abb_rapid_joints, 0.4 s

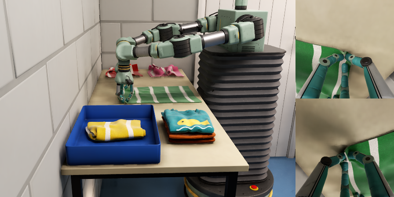R joints 82 0 -100 32 -113 89 51, 661 -66 18, 5 1 -100, -70 71 -2, 13, tips 0 -6 147, 13 9 147, -19 12 147. L joints 78 13 -87 42 -128 97 44, 657 166 18, 1 0 -100, 71 70 1, 14, tips 0 11 148, 8 -6 147, -21 -12 147. Torso joints 329. Base. Camera 685 1628 506, -10 -94 -31, -100 10 1
T_ROB_R: MoveAbsJ [81.5,0.3,-99.8,32.0,-113.2,89.0,51.4], vmax, fine, tool0;
T_ROB_R: g_MoveTo 12.9;
T_ROB_R: Set_thumb [0.0,-5.7,147.4];
T_ROB_R: Set_index [12.8,9.3,146.7];
T_ROB_R: Set_middle [-18.6,11.6,146.6];
T_ROB_L: MoveAbsJ [78.3,13.5,-86.9,42.0,-127.6,96.9,43.7], vmax, fine, tool0;
T_ROB_L: g_MoveTo 14.2;
T_ROB_L: Set_thumb [0.0,10.9,147.5];
T_ROB_L: Set_index [8.1,-6.4,147.4];
T_ROB_L: Set_middle [-20.9,-11.9,147.0];
Set_torso [329.0];
Set_base [0.0,0.0,0.0];

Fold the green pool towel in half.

T_ROB_R: MoveAbsJ [81.0,0.0,-99.8,31.4,-113.2,88.7,51.2], vmax, fine, tool0;
T_ROB_R: g_MoveTo 37.3;
T_ROB_R: Set_thumb [0.0,26.3,120.4];
T_ROB_R: Set_index [-27.2,-15.7,108.7];
T_ROB_R: Set_middle [20.1,-11.9,113.8];
T_ROB_L: MoveAbsJ [77.8,13.1,-87.0,41.1,-127.6,96.4,43.4], vmax, fine, tool0;
T_ROB_L: g_MoveTo 33.6;
T_ROB_L: Set_thumb [0.0,-23.4,121.5];
T_ROB_L: Set_index [-29.2,17.0,108.3];
T_ROB_L: Set_middle [19.0,11.4,115.4];
Set_base [0.0,-0.1,0.0];
